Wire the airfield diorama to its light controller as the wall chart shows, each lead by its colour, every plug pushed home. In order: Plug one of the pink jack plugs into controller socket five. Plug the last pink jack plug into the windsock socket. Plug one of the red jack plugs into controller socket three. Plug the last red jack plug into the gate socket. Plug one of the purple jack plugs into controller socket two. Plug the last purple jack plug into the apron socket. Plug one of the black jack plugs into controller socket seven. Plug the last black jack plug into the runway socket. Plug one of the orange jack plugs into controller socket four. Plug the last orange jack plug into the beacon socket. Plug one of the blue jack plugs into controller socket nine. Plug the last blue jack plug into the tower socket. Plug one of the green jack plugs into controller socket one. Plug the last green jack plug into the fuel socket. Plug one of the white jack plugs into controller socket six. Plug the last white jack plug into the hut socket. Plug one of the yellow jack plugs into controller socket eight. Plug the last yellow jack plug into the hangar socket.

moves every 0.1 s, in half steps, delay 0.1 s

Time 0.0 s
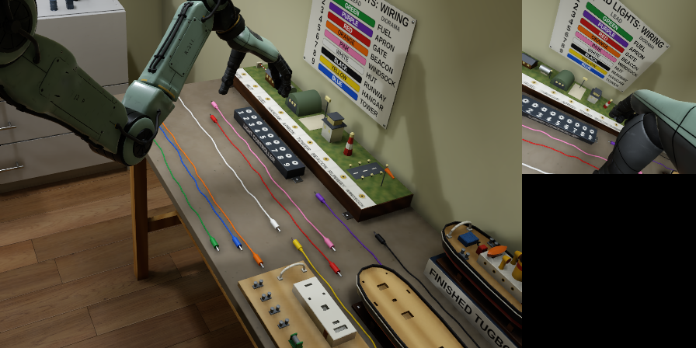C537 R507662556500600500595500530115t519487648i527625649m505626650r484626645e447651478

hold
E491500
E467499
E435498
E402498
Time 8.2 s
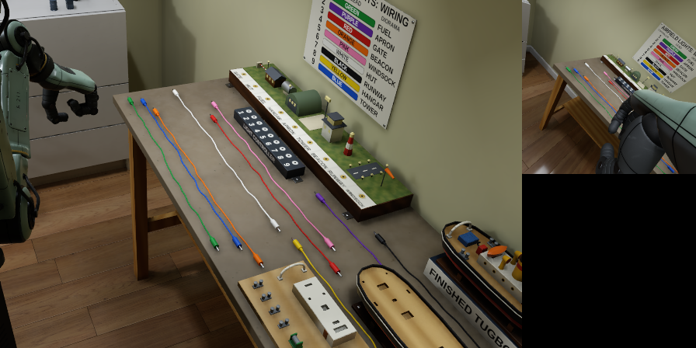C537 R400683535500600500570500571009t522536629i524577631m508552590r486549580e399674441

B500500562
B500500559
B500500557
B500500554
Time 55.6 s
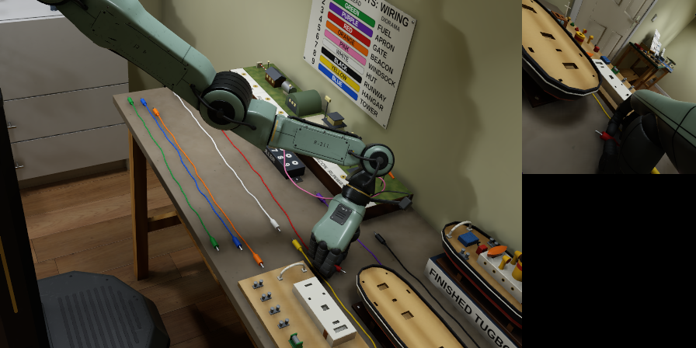C537 R559727476498600497438497421000t521543627i527566629m508553585r487548575e493651517

R500470502496492497500m500500496r500501497
R499454508498488500500m500500496r500501497
R502436514500480502500
R502426527501466506500m500500497r500501497
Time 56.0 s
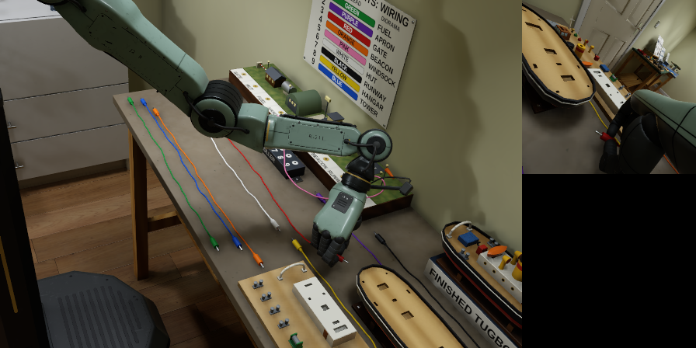C537 R560716478499600496447496415000t521543627i525566630m508553579r486549571e487659519

R502422539500454512500
R498426550499446516500m500501498r500501497
R492434561499438518500
R486444571497434520500
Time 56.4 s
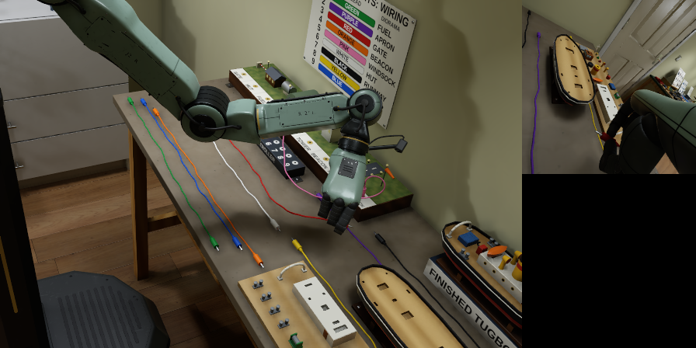C537 R559701486492600495479493402000t521543627i525566630m508553577r486550568e483664524

R483452578494434521500t505515493m500501499r500501499
R478462584494436525500
R473470587491440529500
R469478590489442531500
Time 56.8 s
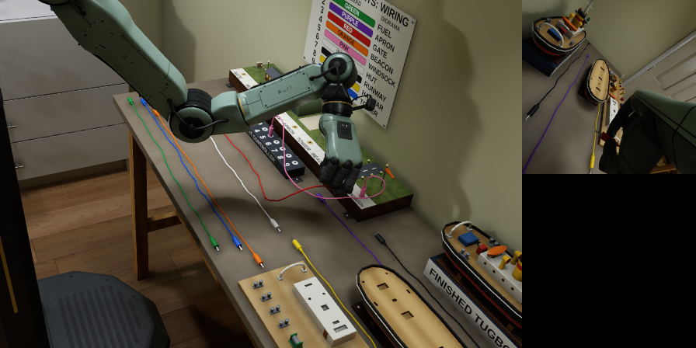C537 R553690506478596481535490407000t521543627i525566630m508554576r486551567e473673536

R466482594487444530500
R464486593485446528500
R462488593482446525500
R462492593478446523500
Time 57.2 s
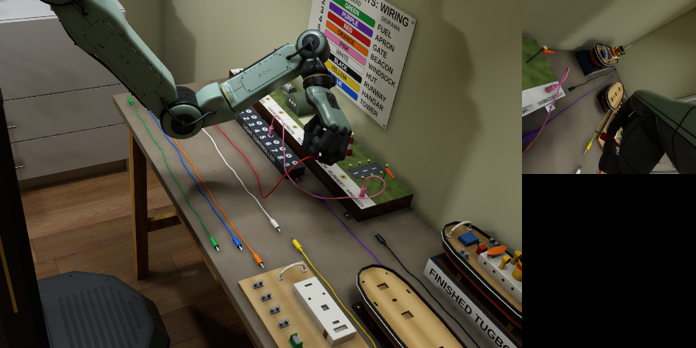C537 R545686526472587459573491432000t521543627i525566630m508554576r486551567e464679546

R464494593476446520500
R466498594477444516500
R466500594476444512500
R464500591472444508500
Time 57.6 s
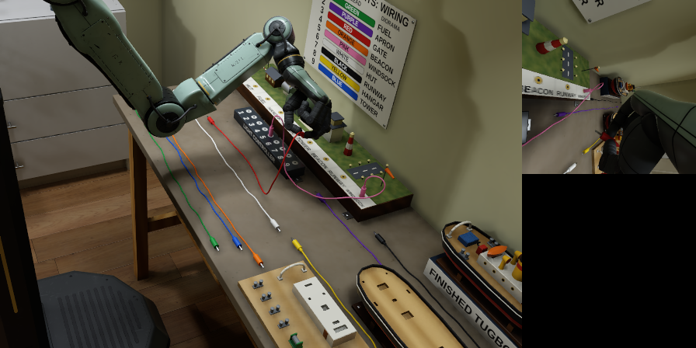C537 R538685546486573433595492471000t521543627i525566630m508554576r486551567e451684553

R464502593473444506500
R464504593473444502500
R466506592474442498500
R466508592475442494500
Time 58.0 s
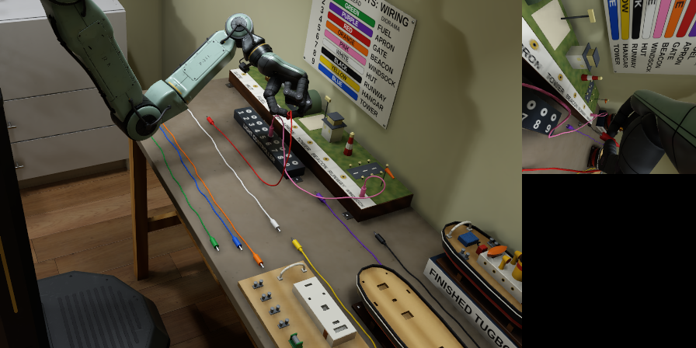C537 R532684566518556419598492517000t521543627i525566630m508554576r486551567e435690553

R464508591475442492500
R464512591478442488500
R467518590480442487500
R469526588480444485500
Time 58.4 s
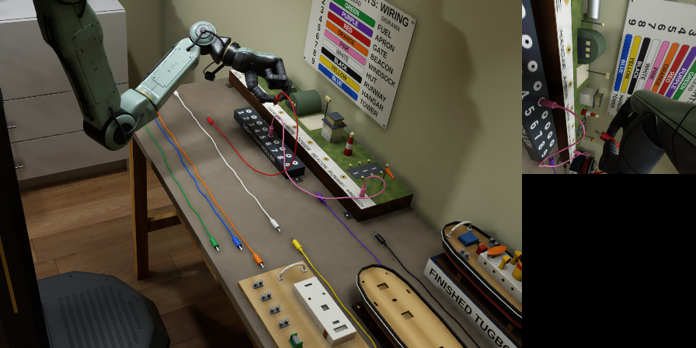C537 R526686585553540425584491554000t521543627i525566630m508554576r486551567e424694548

R469536586483444483500
R474554569488454484500
R482570548494468489500
R491570527497482493500
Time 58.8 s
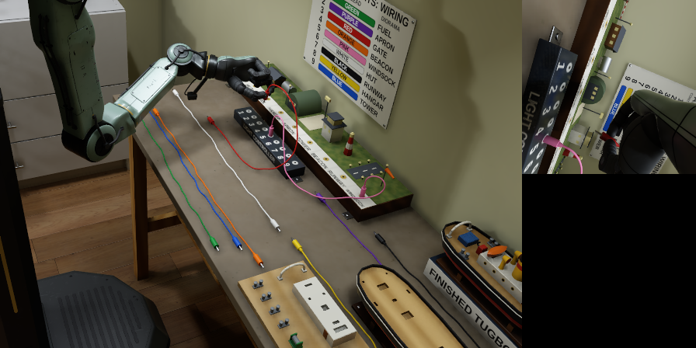C537 R520696604582523448555492583000t521543627i525566630m508554576r486551567e413696536

R498564512500492498500
R502550502
R500534498
R500518500
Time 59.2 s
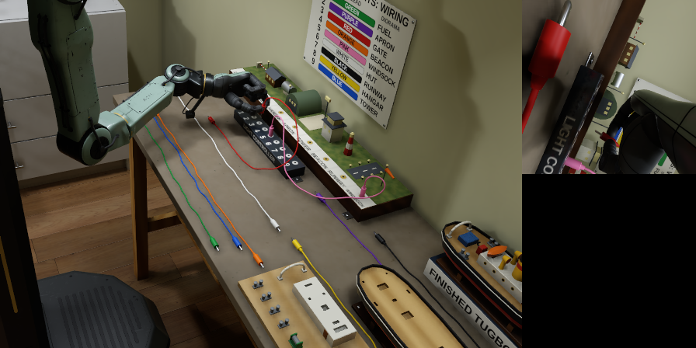C537 R520707605584522451552491585000t521543627i525566630m508554576r486551567e412696534

R500506500t505515493i504484490
hold
hold
hold
